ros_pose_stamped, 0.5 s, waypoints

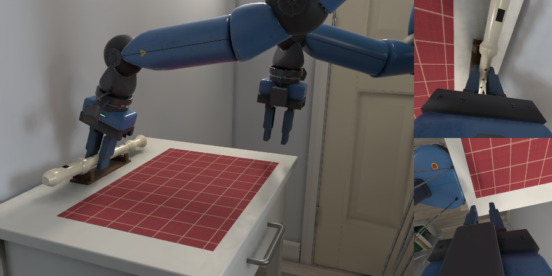R 403 2 57, 9 0 -100, 100 0 9, 29. L 715 227 30, 34 0 -94, 94 0 34, 19. Base. Camera 206 889 307, 36 -89 -27, -93 -38 1
right_pose: {position: {x: 0.4026, y: 0.0020, z: 0.0572}, orientation: {x: 0.705, y: 0.707, z: 0.030, w: 0.032}}
right_gripper: {position: 0.0287}
left_pose: {position: {x: 0.7150, y: 0.2266, z: 0.0301}, orientation: {x: 0.695, y: 0.698, z: 0.122, w: 0.122}}
left_gripper: {position: 0.0192}
base: {forward: 0.0000, left: 0.0000, turn_left: 0.000}

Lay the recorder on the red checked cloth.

right_pose: {position: {x: 0.4027, y: 0.0021, z: 0.0571}, orientation: {x: 0.705, y: 0.707, z: 0.030, w: 0.032}}
left_pose: {position: {x: 0.6984, y: 0.2268, z: 0.0608}, orientation: {x: 0.698, y: 0.702, z: 0.100, w: 0.104}}
left_gripper: {position: 0.0000}
base: {forward: 0.0002, left: -0.0001, turn_left: 0.000}
